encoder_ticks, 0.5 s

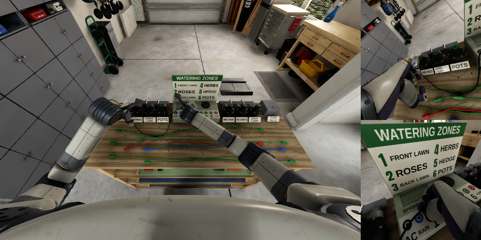R joints 38 14 -57 86 -6 -71 115, 653 -22 944, 43 43 -80, 72 -70 1, 0, tips 13 53 104, 24 28 93, 6 46 60, -11 44 55, -22 42 51. L joints 19 37 -21 129 18 -101 57, 489 243 1039, 5 -10 -99, -93 -38 -1, 10, tips 17 -29 107, 17 -65 108, 6 -43 75, -10 -40 66, -22 -39 59. Torso joints 819. Base. Head 0 53. Camera 124 0 1523, 60 0 -80, 0 -100 0
2484,2205,1401,3025,1984,1236,3354,0,13,53,104,24,28,93,6,46,60,-11,44,55,-22,42,51,2262,2467,1809,3516,2255,904,2701,10,17,-29,107,17,-65,108,6,-43,75,-10,-40,66,-22,-39,59,819,0,0,2048,2047,2651

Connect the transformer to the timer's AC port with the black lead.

2485,2205,1404,3030,1986,1230,3351,36,14,12,114,16,82,113,6,44,74,-10,41,62,-21,40,59,2262,2467,1809,3516,2255,904,2701,10,17,-29,107,17,-65,108,6,-43,75,-10,-40,66,-21,-39,59,819,0,0,2048,2048,2651
